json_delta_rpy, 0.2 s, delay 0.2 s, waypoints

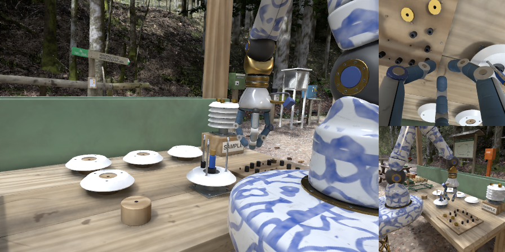R 384 -127 110, 0 0 -100, 26 97 0, 22, tips 0 -19 146, 17 10 147, -17 10 147. Camera -109 438 266, 80 -57 -16, -58 -82 4

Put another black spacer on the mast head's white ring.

{"arm": {"position": {"x": -12.4, "y": -38.1, "z": -30.1}, "rotation": {"roll": -0.3, "pitch": 0.3, "yaw": 5.0}, "thumb": {"thumb_x": 0.0, "thumb_y": 0.5, "thumb_z": 0.0}, "index": {"index_x": 0.1, "index_y": 0.1, "index_z": 0.0}, "middle": {"middle_x": 0.1, "middle_y": -0.2, "middle_z": 0.0}}}
